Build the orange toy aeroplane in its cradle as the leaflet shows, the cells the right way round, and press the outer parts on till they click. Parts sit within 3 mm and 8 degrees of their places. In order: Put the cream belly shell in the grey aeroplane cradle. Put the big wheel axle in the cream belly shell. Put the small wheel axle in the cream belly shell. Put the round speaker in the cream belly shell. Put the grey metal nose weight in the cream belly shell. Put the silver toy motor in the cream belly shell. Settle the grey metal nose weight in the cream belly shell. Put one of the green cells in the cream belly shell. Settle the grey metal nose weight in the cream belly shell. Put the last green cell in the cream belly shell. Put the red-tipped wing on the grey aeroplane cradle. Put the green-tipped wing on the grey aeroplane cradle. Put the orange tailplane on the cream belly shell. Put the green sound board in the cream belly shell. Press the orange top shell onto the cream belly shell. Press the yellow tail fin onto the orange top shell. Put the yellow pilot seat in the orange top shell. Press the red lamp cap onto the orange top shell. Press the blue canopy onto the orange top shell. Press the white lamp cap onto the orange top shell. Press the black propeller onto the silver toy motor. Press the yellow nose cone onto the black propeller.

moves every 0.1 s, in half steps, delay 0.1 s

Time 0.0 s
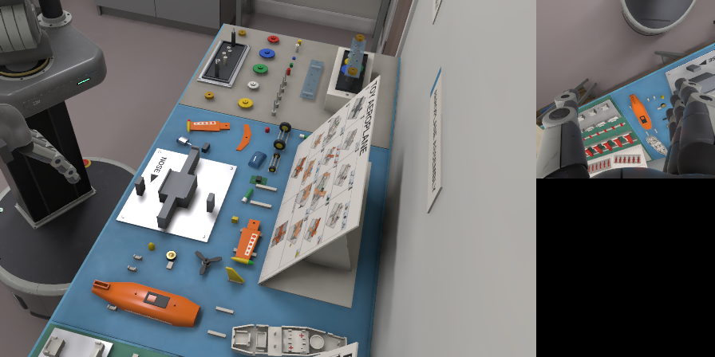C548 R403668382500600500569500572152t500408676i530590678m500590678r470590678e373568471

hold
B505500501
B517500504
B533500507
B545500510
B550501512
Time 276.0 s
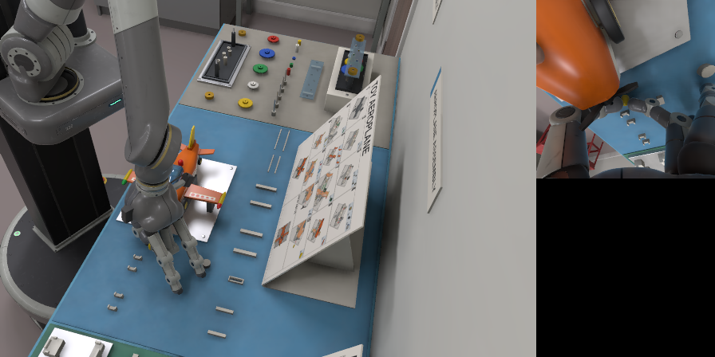C548 R454721393490599490572500431006t500484658i530619662m500513660r470619661e438580463

R498470496522492495500t500505497i500492505m500492496r500496503e481494474
R498474492536488492500t500506497i500493505m500491496r500496503e488504449
R500476493546486487500i500494504m500491495r500494504e492514425
R498476492551486483500t500507496i500495503m500490494r500494504
R498478492553484482500i500494504m500489494r500494504
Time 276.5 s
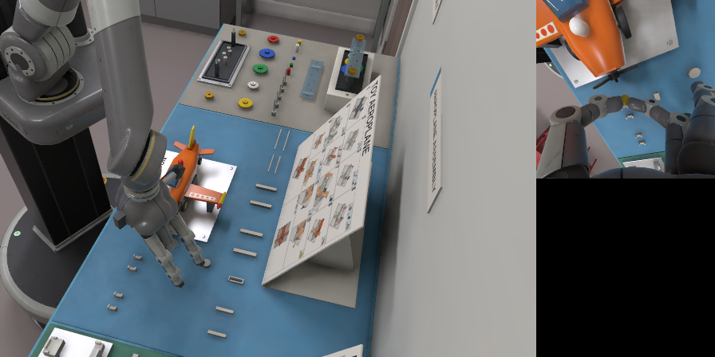C548 R453713392497598519580514441006t500484658i530609669m500513660r470611667e433581448

R498480492557484478500t500508496i500494503m500488494r500494504
R498482492560484474500i500495503m500487493r500493504
R498484492561484473500t500509495i500495503r500493504
R500484493560486470500t500509495i500495503m500486492r500493504
R500486493561488468500
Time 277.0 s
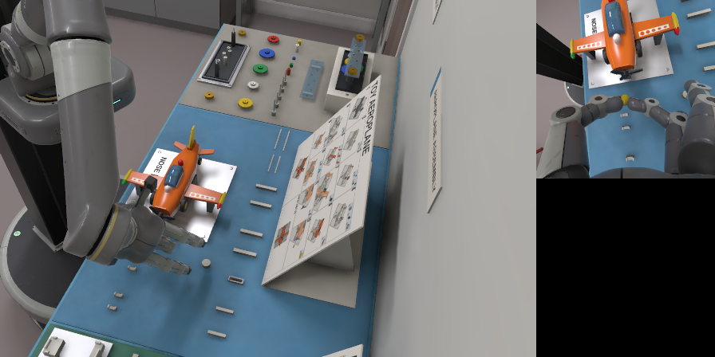C548 R453707392508578562591520463005t500484658i530602673m500513660r470602672e431592425

R497488493560490467500i500496502m500485491r500495502
R499494494557494468500
R502500497554496468500i500497501r500497501
R502510497546498473500
R503518499535500480500
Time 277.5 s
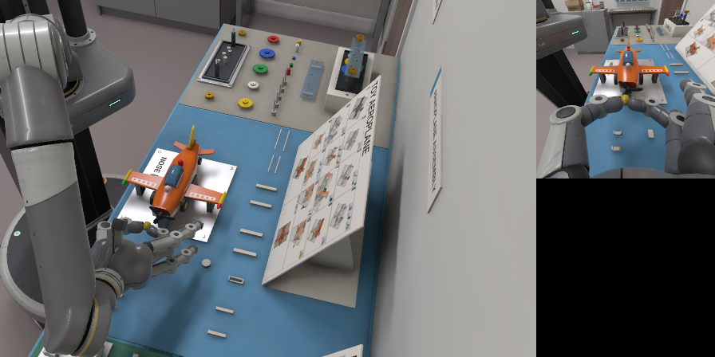C548 R454703391518528594598505480005t500484658i530596676m500513660r470595676e414621393

R506530513520500487500
R508540524
R509534530
R507518529
R503506517
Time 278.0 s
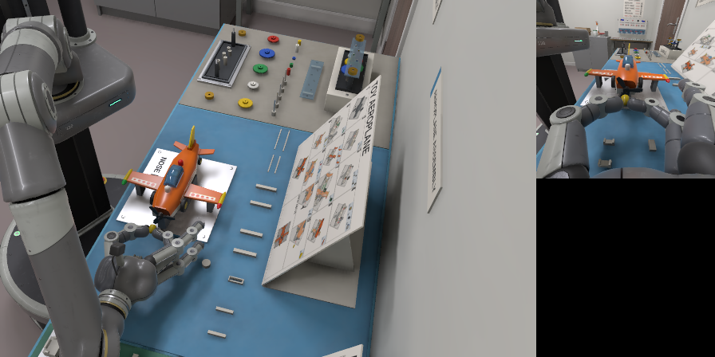C548 R455710395519514597598500481005t500484658i530595676m500513660r470595676e414629390

hold
hold
hold
R502498504
R505498508503498499500
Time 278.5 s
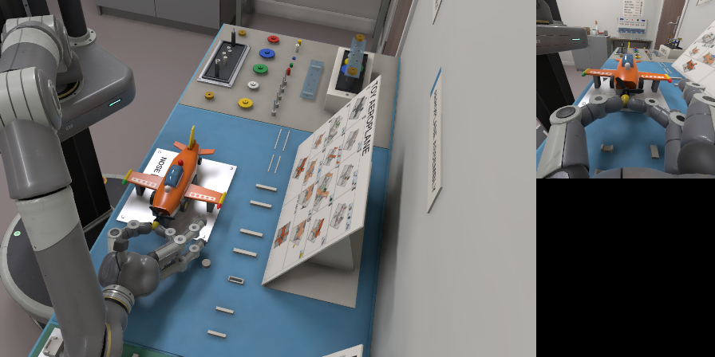C548 R456711397519515597598500481005t500484658i530595676m500513660r470595676e415628391

R503500509
R501502506
R501500503
hold
hold
hold
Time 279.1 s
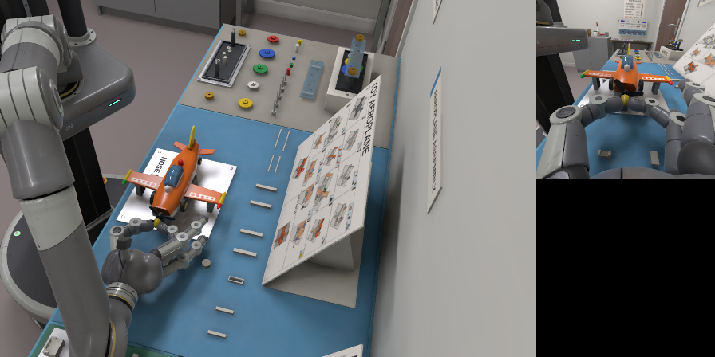C548 R456711399518513597598500481005t500484658i530595676m500513660r470595676e416628391

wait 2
R501500503
R501500506
R502500508
R502498508
R502500508
hold
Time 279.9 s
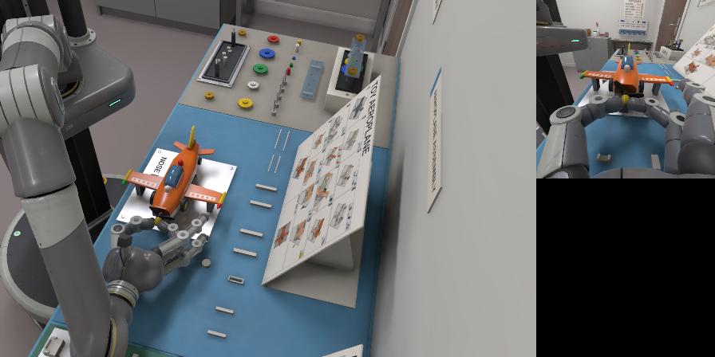C548 R457711400518513597598500481005t500484658i530595676m500513660r470595676e416627391

R501500503
hold
hold
R501500506t500511493i500501500m500481488r500501500
R502500508t500517489i500503499m500473481r500503499
R502500511t500520487i500501499m500469477r500501500
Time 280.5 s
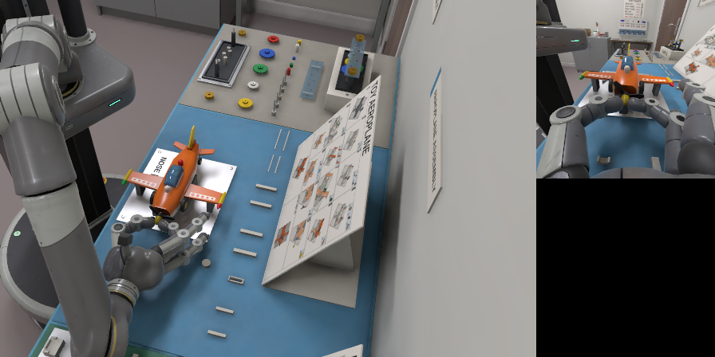C548 R457711401519513597598500481005t500484658i530596676m500513660r470596676e417627391

R504500512i500499500m500468476
R506500513r500498501
R506500513
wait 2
R505500510
R503500507
R502500504
R502500504
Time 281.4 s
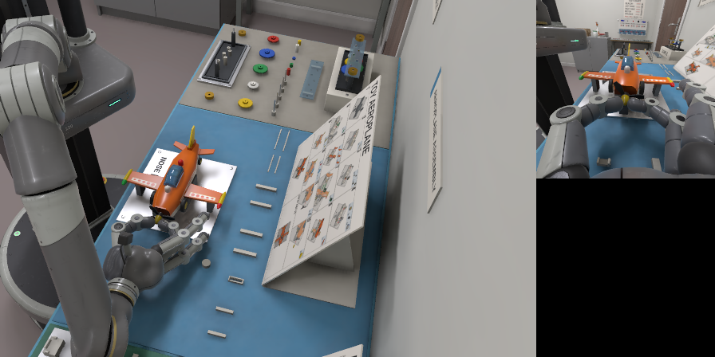C548 R457711401518513597598500481005t500484658i530596675m500513660r470595676e417627391

R502500504
hold
R502500504
hold
R501500503
R502500501
R501500498
hold
R499500497
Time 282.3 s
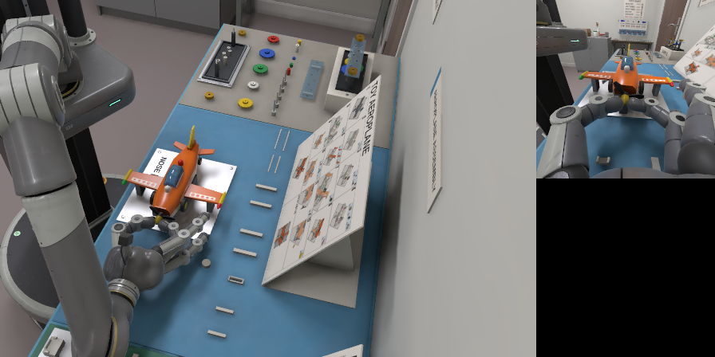C548 R457711400518513597598500482005t500484659i530596675m500512660r470595676e416627391

hold
R499500497
hold
hold
R499500502
R501500503
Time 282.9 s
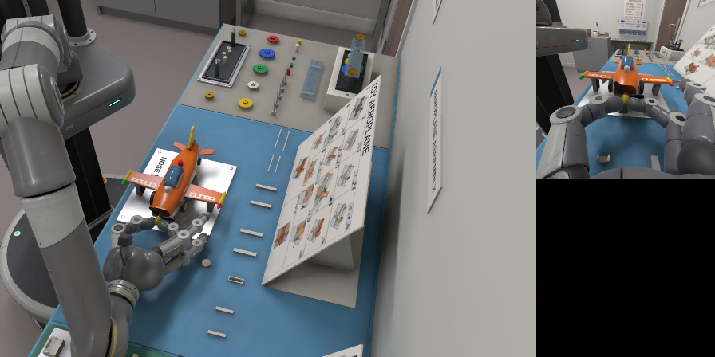C548 R457711400518513597598500481005t500484659i530596675m500512661r470595676e416627391

R501500503
R501500503
R501500503
hold
hold
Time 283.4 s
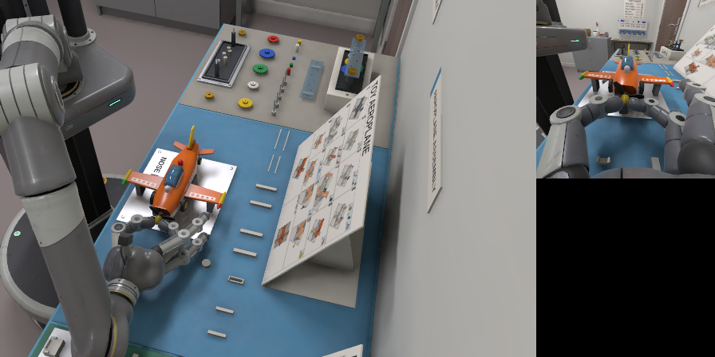C548 R457711400518513597598500481005t500484659i530596675m500512660r470595676e416627391

Rt500511493m500482489
Rt500500499m500499500
Rt500498500m500501500
Rt500497500m500503500
Rt500496500m500504500
Rt500492500i500508496m500509500r500508496
Rt500485501i500518490m500516500r500517491
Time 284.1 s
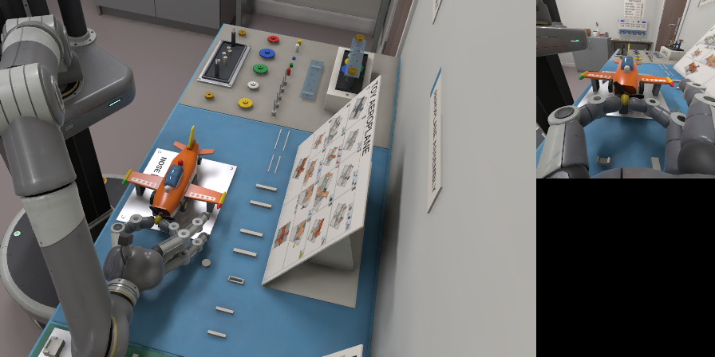C548 R457711401518513597598500481010t500481659i530596675m500514661r470595676e416627391

Rt500481502i500520488m500522504r500523486
Rt500481511i500519487m500525517r500516489
Rt500480516i500512491m500519516r500511491
Rt500486514i500508494m500512512r500508493
Ri500505496m500505504
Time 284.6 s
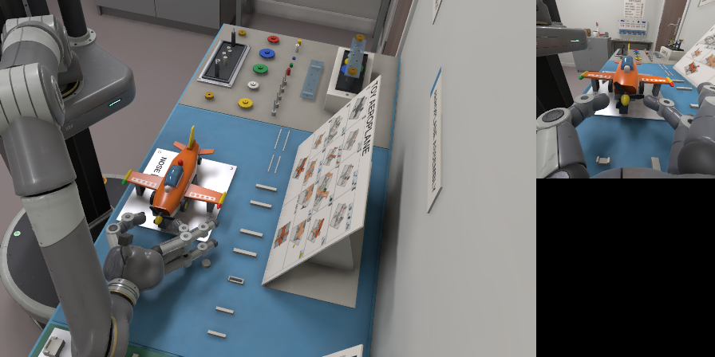C548 R457711401518513597598500481067t500456671i530620660m500546676r470619662e416627391

Rr500504496
Rr500502498
Rt500501499i500501499
Rm500499500
Rr500501500
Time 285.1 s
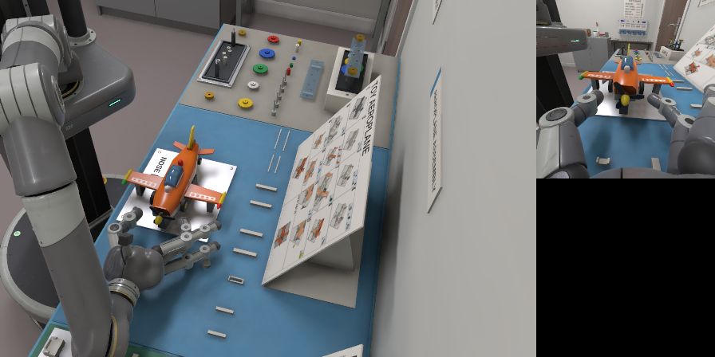C548 R457711401518513597598500481075t500450676i530624657m500549678r470624657e416627391

hold
R498500492
R494500480
R493488471
R493466467
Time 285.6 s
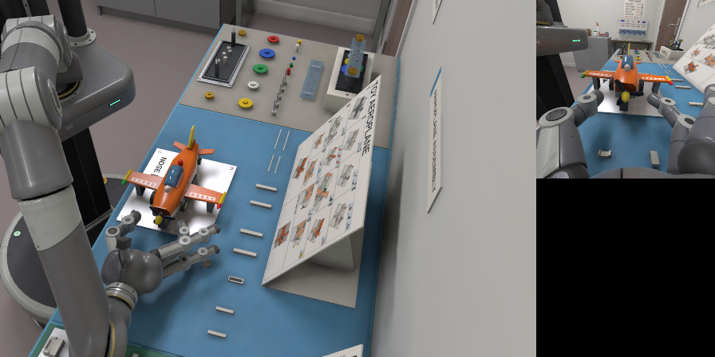C548 R456711398518513597598500482075t500450676i530624657m500548678r470625657e415628390

R494444470
R494426472e453472498
R495430478e443476496
R495448485e454486497
R497472493e475496498
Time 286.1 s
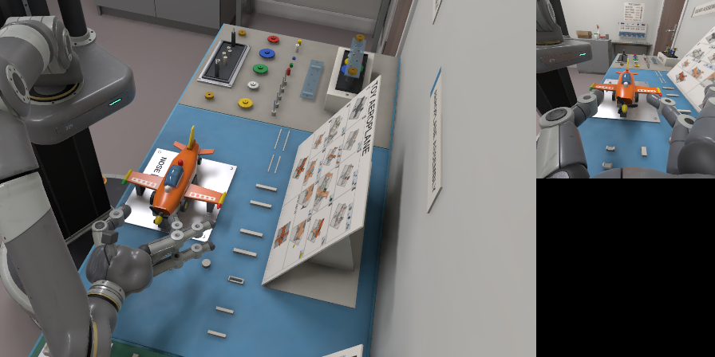C548 R454695390518514597598500481075t500450676i530624657m500548678r470625657e404623389

R501490498
hold
hold
hold
hold
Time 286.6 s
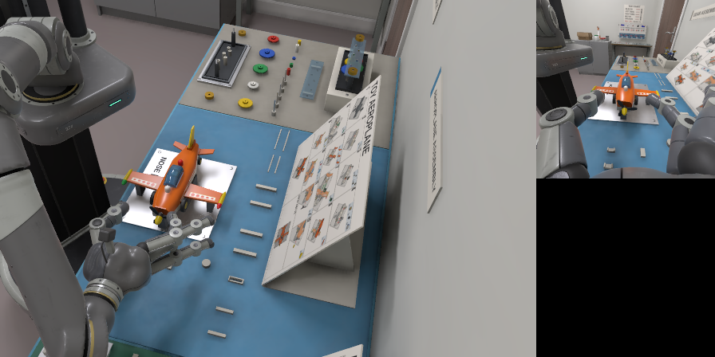C548 R454692390518513597598500481075t500450676i530624657m500548678r470625657e401623389

hold
hold
hold
hold
hold
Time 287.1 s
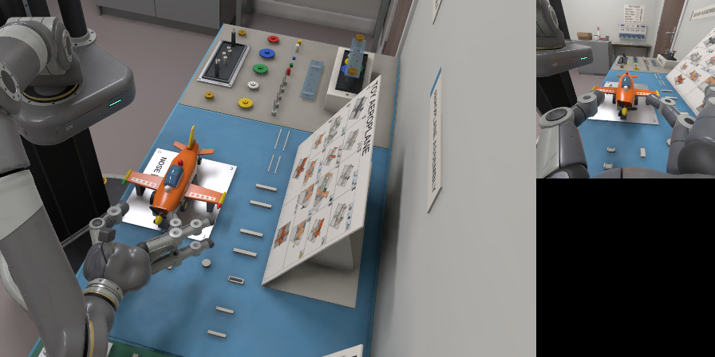C548 R454692390518513597598500481075t500450676i530624657m500548678r470625657e401623389

hold
hold
hold
hold
hold
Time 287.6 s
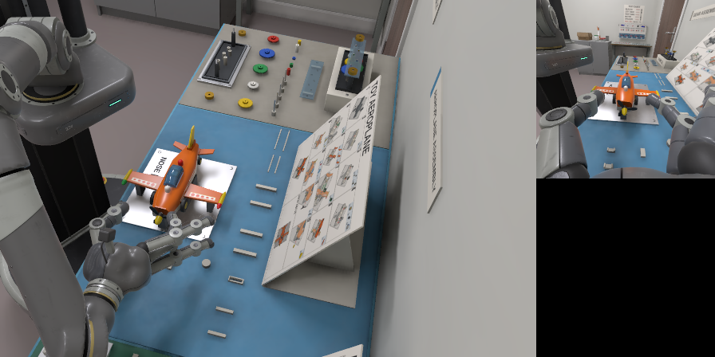C548 R454692390518513597598500481075t500450676i530624657m500548678r470625657e401623389

done
